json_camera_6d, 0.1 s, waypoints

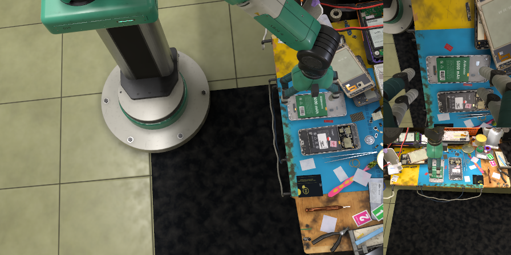R 295 -88 1276, 13 31 94, 99 -9 -11, 96, tips 18 -56 146, 18 56 147, -18 56 147, -18 -56 147. Camera 1302, -12 -30 -95
{"arm": {"position": [0.295, -0.088, 1.276], "rotation": [-0.052, -0.948, 0.315, 0.990, -0.091, -0.110], "gripper": 0.096, "thumb": [0.018, -0.056, 0.146], "index": [0.018, 0.056, 0.147], "middle": [-0.018, 0.056, 0.147], "ring": [-0.018, -0.056, 0.147]}}

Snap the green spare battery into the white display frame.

{"arm": {"position": [0.288, -0.094, 1.268], "rotation": [-0.052, -0.948, 0.313, 0.990, -0.090, -0.107], "gripper": 0.100, "thumb": [0.018, -0.061, 0.146], "index": [0.018, 0.061, 0.147], "middle": [-0.018, 0.061, 0.147], "ring": [-0.018, -0.061, 0.147]}}
